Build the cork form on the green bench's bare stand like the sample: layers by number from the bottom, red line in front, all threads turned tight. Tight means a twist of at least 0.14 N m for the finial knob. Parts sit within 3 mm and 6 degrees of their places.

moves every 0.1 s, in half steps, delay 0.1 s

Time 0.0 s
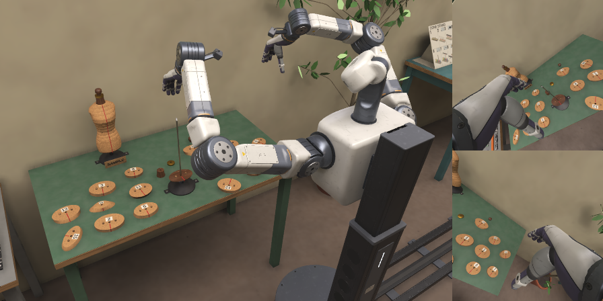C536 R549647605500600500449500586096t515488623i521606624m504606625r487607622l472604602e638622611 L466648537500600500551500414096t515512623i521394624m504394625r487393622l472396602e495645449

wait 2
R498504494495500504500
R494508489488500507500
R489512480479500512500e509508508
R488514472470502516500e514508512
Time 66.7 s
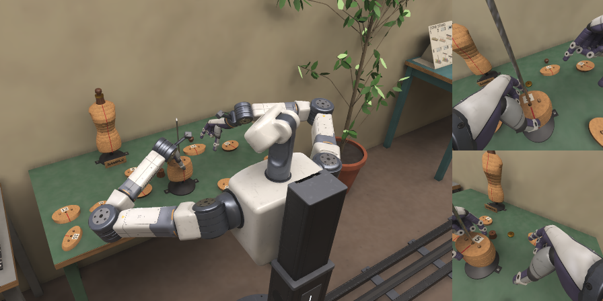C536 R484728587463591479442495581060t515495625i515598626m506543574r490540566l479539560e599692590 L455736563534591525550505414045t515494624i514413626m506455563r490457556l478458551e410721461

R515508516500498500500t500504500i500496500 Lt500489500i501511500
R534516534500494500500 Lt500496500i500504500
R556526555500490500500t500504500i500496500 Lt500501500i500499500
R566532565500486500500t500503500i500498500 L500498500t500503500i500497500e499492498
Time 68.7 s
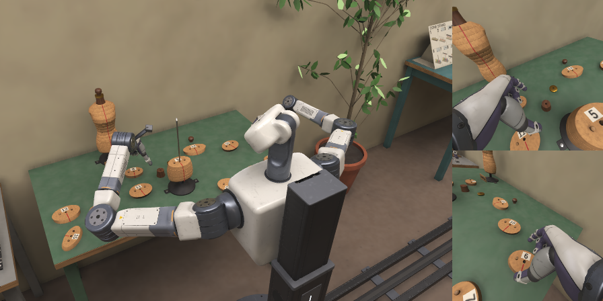C536 R545756644474590466415495552053t515500625i515593626m506543575r490540566l478539560e624710582 L420734569537591520542502409056t515502624i514405626m506456574r490460566l479461560e409717458

hold
L499500498
hold
R500510503
R500528503
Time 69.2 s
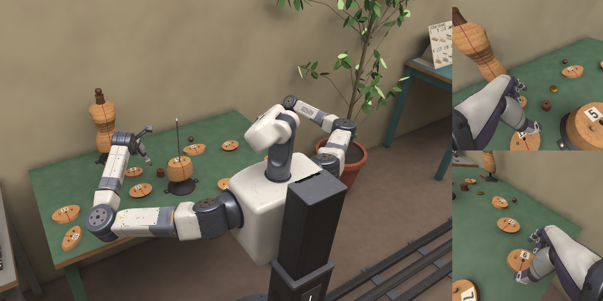C536 R545757644474591466415495552053t515500625i515593626m506543575r490540566l478539560e624711582 L420734569537591520542502409056t515502624i514405626m506456574r490460566l479461560e409717458

R498542501e493512501
R498542501e493510501
R498534501e494510499
R500528500e496510501
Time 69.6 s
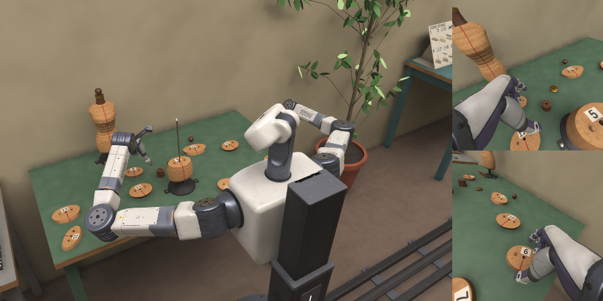C536 R545764645474590466415495553053t515500625i515593626m506543575r490540566l478539560e623713582 L420734569537591520542502409056t515502624i514405626m506456574r490460566l479461560e409717458

R499518498
hold
hold
R500502500
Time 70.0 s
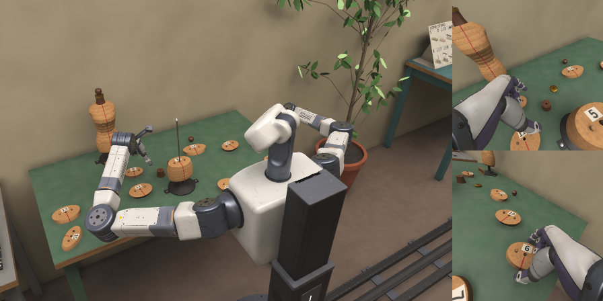C536 R545767645474591466415495552053t515500625i515593626m506543575r490540566l478539560e622714582 L420734569537591520542502410056t515502624i514405626m506456574r490460566l479461560e409717458

hold
Rt500505500i500496500
Rt500511500i500490500
hold
Rt499511500i500491500
Rt499503500i500498500m500500499l501500499
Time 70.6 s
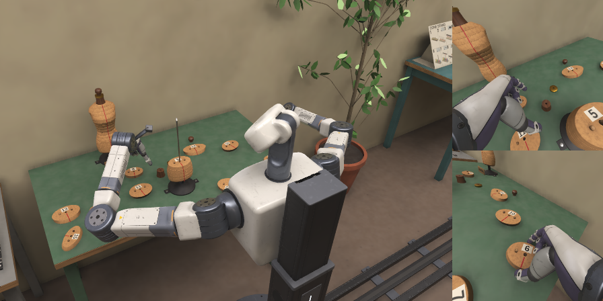C536 R545767644474591466415495553042t516507625i515585626m506543574r490540566l478539560e622714582 L420734569537591520542502409056t515502624i514405626m506456574r490460566l479461560e409717458

Rt500508500i501493500m500500497r500500498l501500497
Rt500513499i501488499r500500497
Rm500500497r500500497
R500500500t500515499i501486499m500500497r500500497l501500497
R500492500t500516499i501485499m500500497r500500497
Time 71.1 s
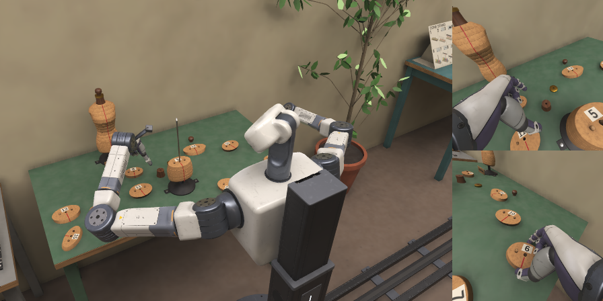C536 R545767644474591466415495553040t516508624i515584626m506544571r490540562l479539557e622714582 L420734569537591520542502409056t515502624i514405626m506456574r490460566l479461560e409717458

R500480500m500500497r500500497
R496458498m500500497r500500497l500500498
R490442490
R472430474500504500500m500500497r500501497l500500498
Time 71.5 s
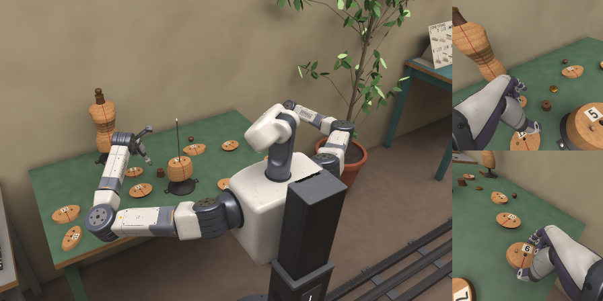C536 R544758643474591467415495553040t515508624i515584626m506544567r490540559l479539554e624711582 L420734569537591520542502409056t515502624i514405626m506456574r490460566l479461560e409717458

R452424456500508500500
R441420445500510500500m500500497l500501498
R438422442500510500500e512460499
R438424442500508500500m500501498r499501499 Le499496498
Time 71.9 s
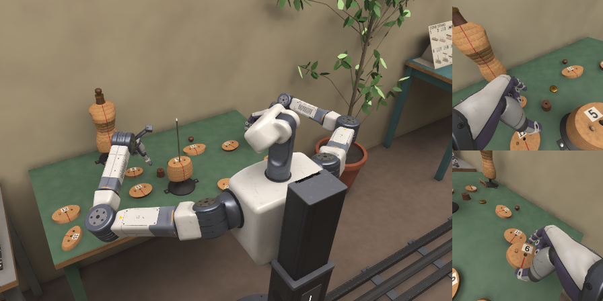C536 R534744634472591468418495558040t515508624i515584626m506544564r491541557l479540552e627704581 L420734569537591520542502409056t515502624i514405626m506456574r490460566l479461560e409717458

R437424443500508500500
R437422443498510501500t501516499m500501499r499502499l500501499
R436422441498510501500
R436420441498510501500
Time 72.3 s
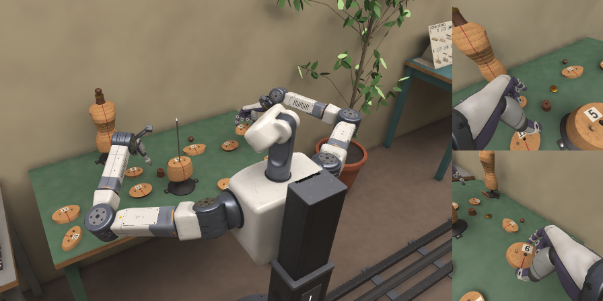C536 R519727621470590470423495563041t515508624i515584626m506545562r490542556l478541551e626697582 L420734569537591520542502409056t515502624i514405626m506456574r490460566l479461560e409717458

R437424443500510500500
R438422442500510500500
R437422440500510500500
R437422440500510500500
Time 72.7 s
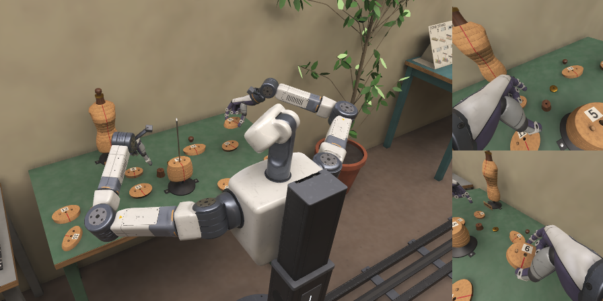C536 R508713611468591472427495568041t515508624i515584626m506545562r490542556l478541551e619690584 L420734569537591520542502409056t515502624i514405626m506456574r490460566l479461560e409717458

R436422441500510500500e449448510
R437424443500510500500e447444507 L500500500
R437422443500510500500e441442503
R437424440500510500500
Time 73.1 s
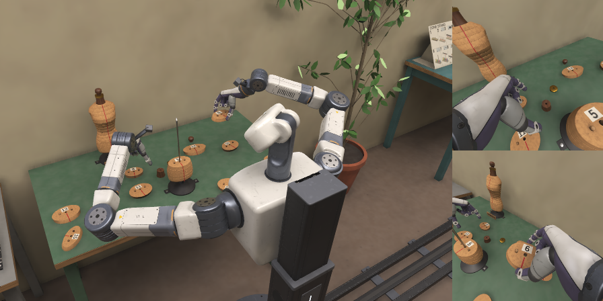C536 R495698599466591475432495573041t515508624i515584626m506545562r490542556l478541551e608679586 L420734569537591520542502409056t515502624i514405626m506456574r490460566l479461560e409716458

R437422443500510500500
R437424443500508500500
R438424442500508500500
R436428438500510500500e429436477
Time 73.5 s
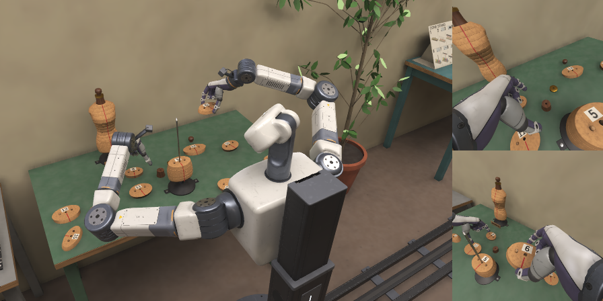C536 R482682587465591477437495577041t515508624i515584626m506545562r490542556l478541551e594668584 L420734569537591520542502409056t515502624i514405626m506456574r490460566l479461560e409717458

R432434437500512500500e426436471
R427454433500512500500e422446470
R424478430501512502500e421458468
R428506435501512502500e426470471
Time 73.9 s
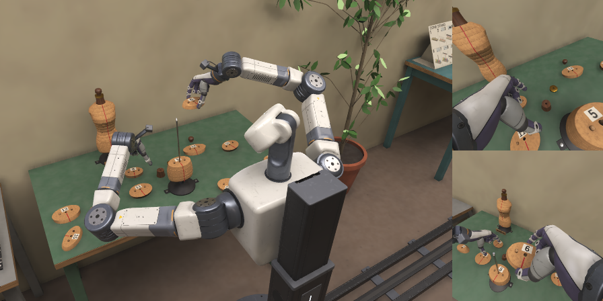C536 R467672574463591480444495582041t515508624i515584626m506545562r490542556l478541551e578657578 L420734569537591520542502409056t515502624i514405626m506456574r490460566l479461560e409717458

R434524440500510500500t502516499r500501500e435480475
R451530454498508501500
R464526467
R483516485500502500500
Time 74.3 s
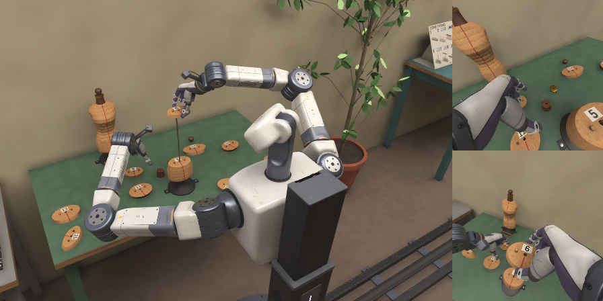C536 R456678564461590482448495586041t516508625i515584626m506545562r490543556l478541551e567654575 L420734569537591520542502409056t515502624i514405626m506456574r490460566l479461560e409716458

hold
hold
hold
R500502500500502500500
R500506500500504500500
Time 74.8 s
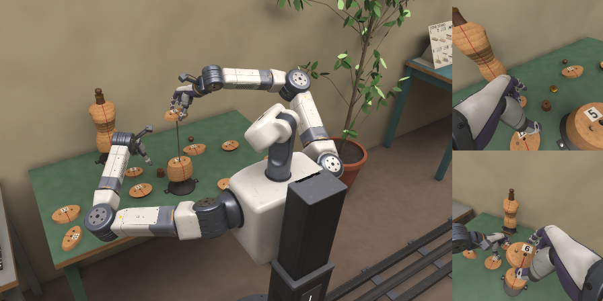C536 R456678564461591482450495586041t516508625i515584626m506545562r490543556l478541551e566654574 L420734569537591520542502409056t515502624i514405626m506456574r490460566l479461560e409716458

R500508500
R500508500
R500508500
R500510500
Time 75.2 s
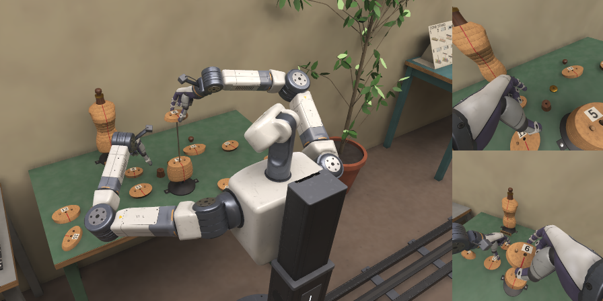C536 R456680564461591483450495587041t516508625i515584626m506545562r490543556l478541551e566654574 L420734569537591520542502409056t515502624i514405626m506456574r490460566l479461560e409716458

R500510500
R500510500
R500506500
hold
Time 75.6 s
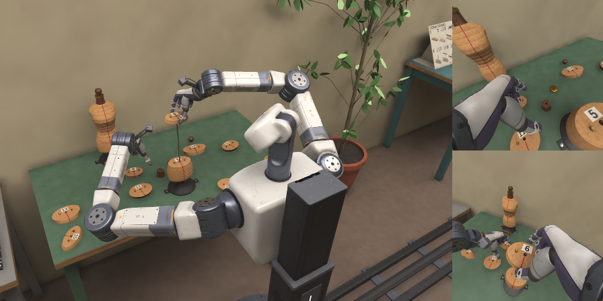C536 R456682564461591483450495587041t516508625i515584626m506545562r490543556l478541551e566655575 L420734569537591520542502409056t515502624i514405626m506456574r490460566l479461560e409716458

hold
R500524500
R500552500
R500584500e502526516
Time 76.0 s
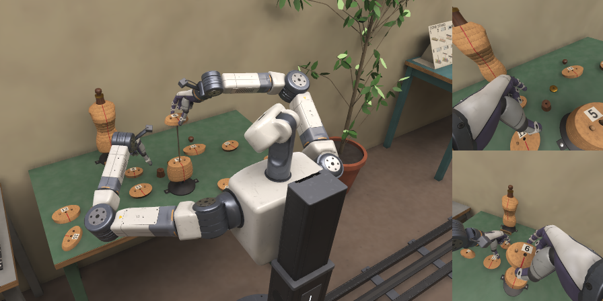C536 R456686563461591483450495587041t516508625i515584626m506545562r490543556l478541551e566657576 L420734569537591520542502410056t515502624i514405626m506456574r490460566l479461560e409716458

R500600503e501532517
R500608500e498540520
R500612500e493546521
R500612500e489548519
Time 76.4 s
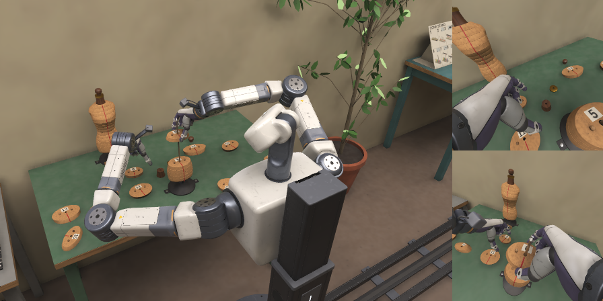C536 R456710564461591483450495587041t516509625i515584626m506545562r490543556l478541551e565665580 L420734569537591520542502410056t515502624i514405626m506456574r490460566l479461560e409716458

R500608500e488550517
R500596500e487546513
R500578500e490538510
R500552500
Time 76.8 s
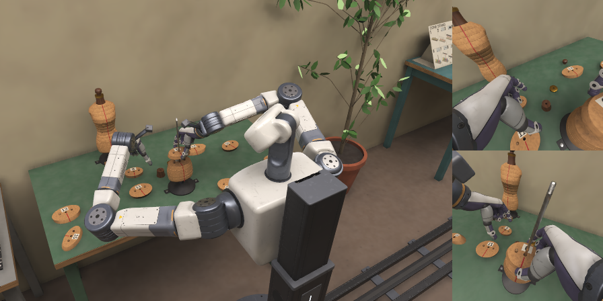C536 R456727564461591483450495587041t516509625i515584626m506545562r490543556l478541551e563674583 L420734569537591520542502410056t515502624i514405626m506456574r490460566l479461560e409717458

R499532498
R500520500
R500516500
hold
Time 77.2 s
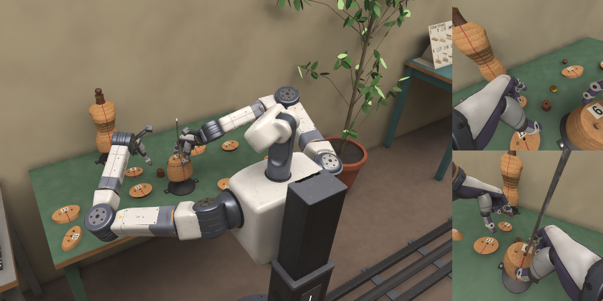C536 R456732564461591483450495587041t517508625i515584626m506545562r490543556l478541551e562677584 L420734569537591520542502409056t515502624i514405626m506456574r490460566l479461560e409716458

R500504500
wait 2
Rt500508500i501493500
Rt500499500i500499500
Rt500498500i500502500
Rt500496500i500504500
Rt500494500i500507500m500499503r500499502l500499501
Rt499494500i500507500m500499507r500500504l500499503
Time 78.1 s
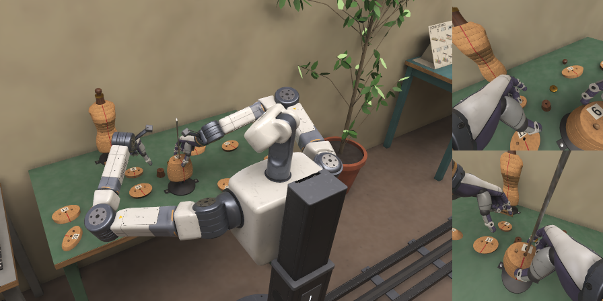C536 R456733564461591483450495587046t517505625i515587626m506545562r490543556l478541551e562677584 L420734569537591520542502409056t515502624i514405626m506456574r490460566l479461560e409716458

Rt499497500i500504500m500498507r500499504l501498506
Rm500499507r500497504l500500504
Rm500500505r500497504l500500502
R500498500m500501504r500499504l500500502
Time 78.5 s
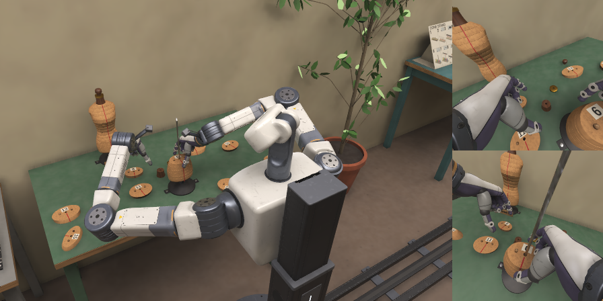C536 R456733564461591483450495587051t516501625i515593626m506543571r490541561l478540556e562677584 L420734569537591520542502409056t515502624i514405626m506456574r490460566l479461560e409716458

R501494502r500501503
R505486503r500500502
R513474507r500500502l501500502
R527460515
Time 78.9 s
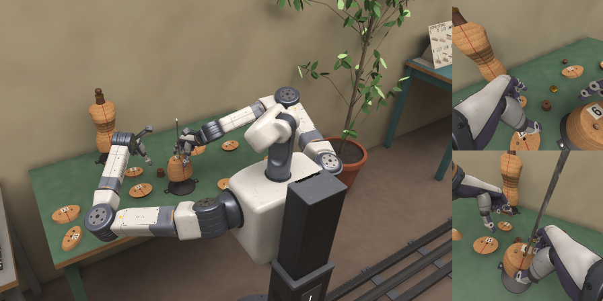C536 R457730564461591483450495587052t515501625i515593626m506544574r490540565l478539558e564676584 L420734569537591520542502409056t515502624i514405626m506456574r490460566l479461560e409716458

R545456525e556474507
R565462538l500500501e580478511
R584482545500502500500e595492514
R593508546500504500500e601510515
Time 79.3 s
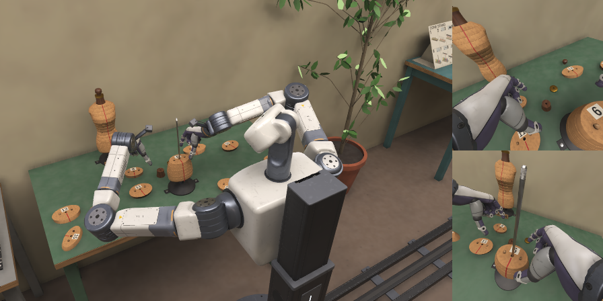C536 R466723570461591483450495587052t515501625i515593626m506544574r490540566l479539559e578672586 L420734569537591520542502409056t515502624i514405626m506456574r490460566l479461560e409716458

R597526546500504500500e603522511
R595534542500504500500e602528506
R596536541499506498500e602532501
R596540541499506498500e602532493
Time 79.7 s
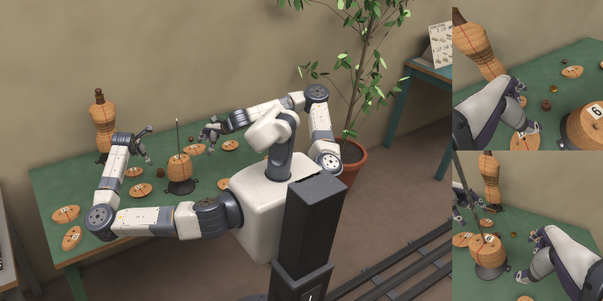C536 R486728579460590485453494588052t515501625i515593626m506544574r490540566l478539559e600678587 L420734569537591520542502409056t515502624i514405626m506456574r490460566l479461560e409716458

R596540541500506500500e603532485
R595538542500506500500
R595536542500506500500
R596538541
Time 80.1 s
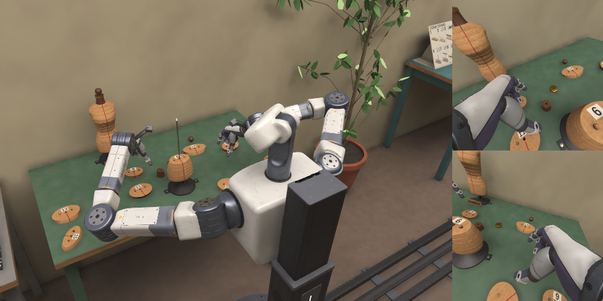C536 R505736587459590486457495590052t515501625i515593626m506544574r490540566l478539559e620685583 L420734569537591520542502409056t515502624i514405626m506456574r490460566l479461560e409717458

R596538541500504500500
R596538541500506500500e590530449
R595538542499506498500
R595536542499506498500
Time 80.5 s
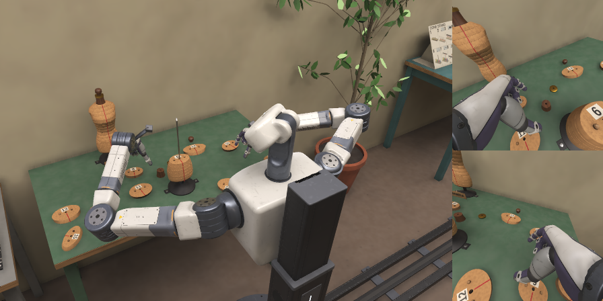C536 R525744596459590488460495592052t515501625i515593626m506544574r490540566l478539559e640692573 L420734569537591520542502409056t515502624i514405626m506456574r490460566l479461560e409717458

R596538541500506500500
R596538541500506500500
R593536541500506500500
R587534539502506499500
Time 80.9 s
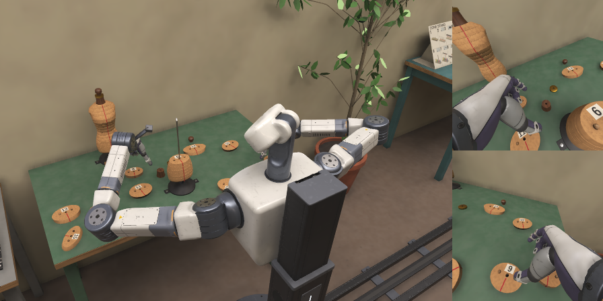C536 R544751604459590489464495593052t515501625i515593626m506544574r490540566l478539559e654698560 L420734569537591520542502409056t515502624i514405626m506456574r490460566l479461560e409717458

R574530533
R554520523500504500500
R532512515
R513506507
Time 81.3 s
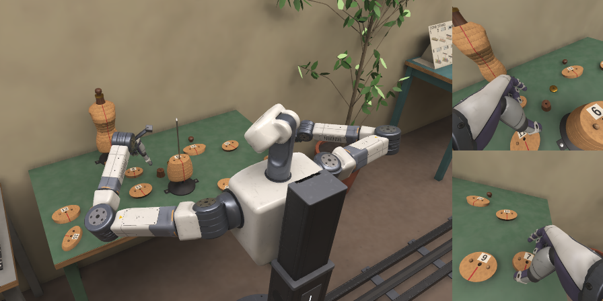C536 R559757610458590490467495594052t515501625i515593626m506544574r490540566l478539559e659701552 L420734569537591520542502409056t515502624i514405626m506456574r490460566l479461560e409717458

hold
R500500500
hold
R500502500i500501500
R500518500t500504500i500496500r500500499
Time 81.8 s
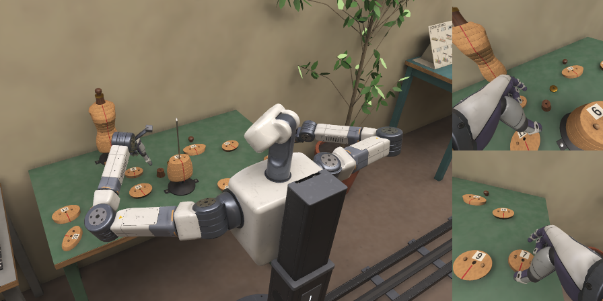C536 R559757610458590490467495594052t515501625i515593626m506544574r490540566l478539559e659701552 L420734569537591520542502409056t515502624i514405626m506456574r490460566l479461560e409717458

R500534500t500501500i500498500r501500500
R500542500t500505500i500496500r500500499
R498538501t500499500i500501500r500500501
R500530500
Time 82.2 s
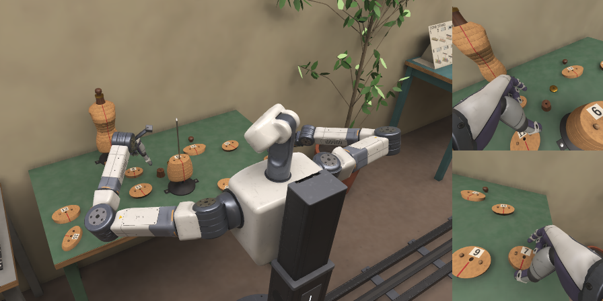C536 R559764610458590490467495594047t516504625i515590626m506544574r490540566l478539560e658701554 L420734569537591520542502409056t515502624i514405626m506456574r490460566l479461560e409717458

R500522500
hold
hold
Rt499500500
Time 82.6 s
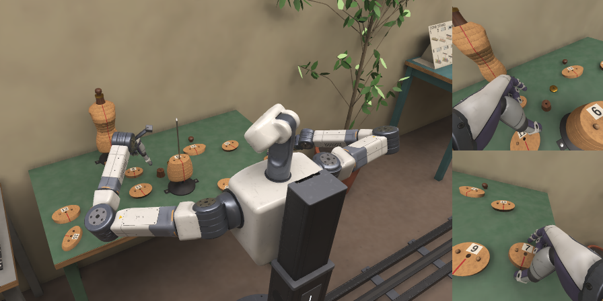C536 R559767610458590490467495594050t516503625i515591626m506544574r490540566l478539560e658701555 L420734569537591520542502409056t515502624i514405626m506456574r490460566l479461560e409717458

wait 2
Rt499511500i500490500
hold
Rt500511500i500490500
Rt500499500i500500499r500500499
Rt500504500i500495500m500500499r500500498l501500499
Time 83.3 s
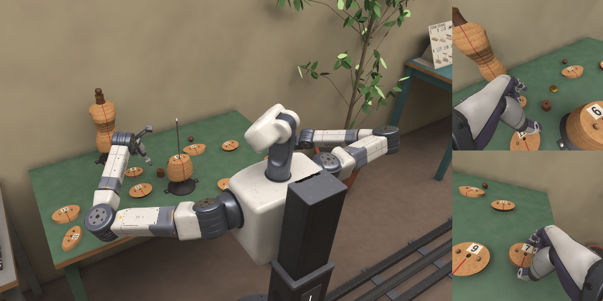C536 R559767610458590490467495594038t515510625i515583626m506544574r490540566l478539560e658701555 L420734569537591520542502409056t515502624i514405626m506456574r490460566l479461560e409717458

Rt500510499i501489499m500500497r500500497l501500497
Rt500513499i501487499r500500497
Rt500515498i501485498m500500497r500500497
R500496500t500516498m500500497r500500497l500500498
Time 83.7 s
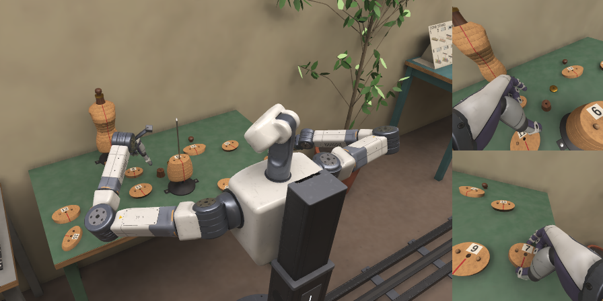C536 R559767610458590490467495594037t515511624i515581625m506544570r490540563l479539557e658701555 L420734569537591520542502409056t515502624i514405626m506456574r490460566l479461560e409717458

R500488500m500500497r500500497l500500498
R497472500m500500497r500500497l500500498
R496454498m500500497r500500497l501501498
R481438492500498500500
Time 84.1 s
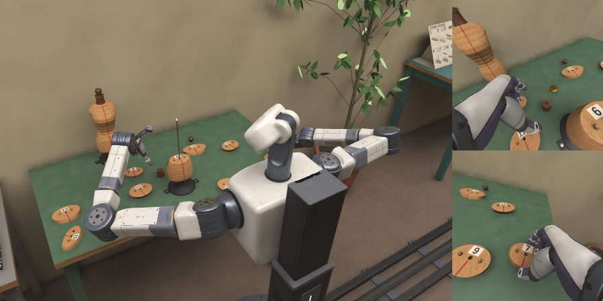C536 R559762610458590490467495594036t515511624i515582625m506544567r490540559l479540554e658701553 L420734569537591520542502409056t515502624i514405626m506456574r490460566l479461560e409717458

R458428482m500500497r500501498l500501498
R436424471500496500500
R428424467500496500500e467476539
R427424466500494500500m500501498r499501499l500501498e462468545 Le500496500
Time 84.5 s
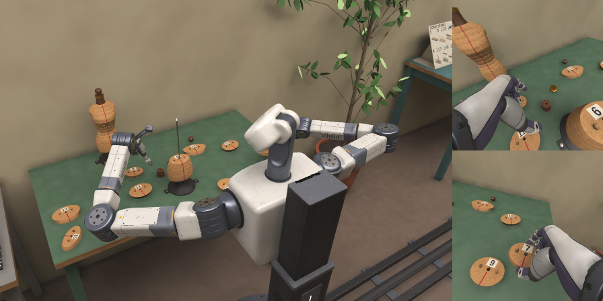C536 R546745605458590489465495593036t515511624i515582625m506544564r490541558l479541552e655698558 L420734569537591520542502410056t515502624i514405626m506456574r490460566l479461560e409716458

R427422466e452462548
R427422466500496500500
R426422467500496500500r500501499
R427424466500494500500
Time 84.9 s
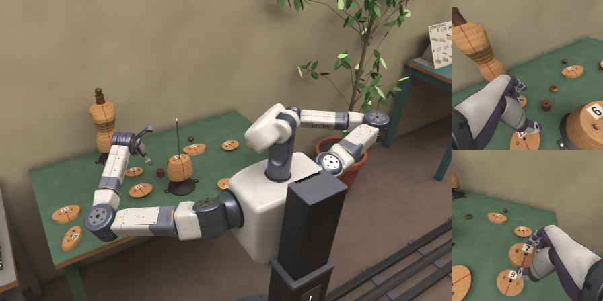C536 R531729598459590489462494592037t515511624i515582625m506545563r490542556l478542551e645690568 L420734569537591520542502409056t515502624i514405626m506456574r490460566l479461560e409716458

R427424466
R428422467500496500500e432442536
R426422467500496500500e428438531
R426422467500494500500e427436524
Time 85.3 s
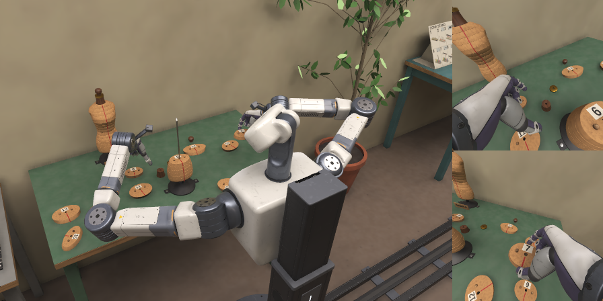C536 R516714591460591487459495591037t515511624i515582625m506545563r490542556l478542551e632679576 L420734569537591520542502409056t515502624i514405626m506456574r490460566l479461560e409716458

R427424466
R428422467498496501500
R427424466498496501500
R427422466500496500500
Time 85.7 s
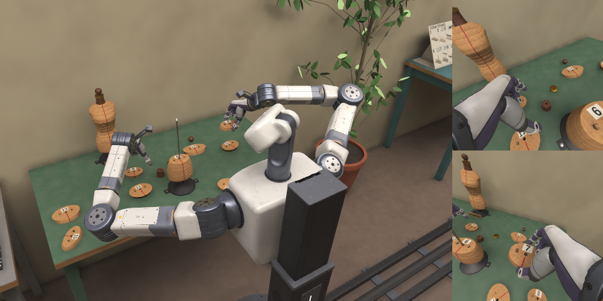C536 R503700585460590486457495590037t515511624i515582625m506545563r490542556l478542551e616668579 L420734569537591520542502409056t515502624i514405626m506456574r490460566l479461560e409716458

R427422466500496500500
R427422466500496500500e424444491
R427422466501496502500e424444484
R427426466501496502500e424450481
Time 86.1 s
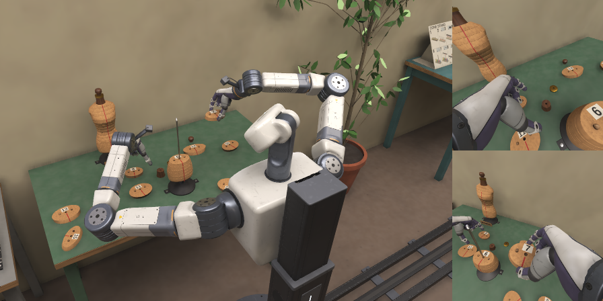C536 R489684578460591485454495589037t515511624i515582625m506545563r490542556l478542551e601656578 L420734569537591520542502409056t515502624i514405626m506456574r490460566l479461560e409716458

R424430466501496502500e421458481
R419444462500494500500e414462479
R412464460e411472478
R411490458500496500500e413482480
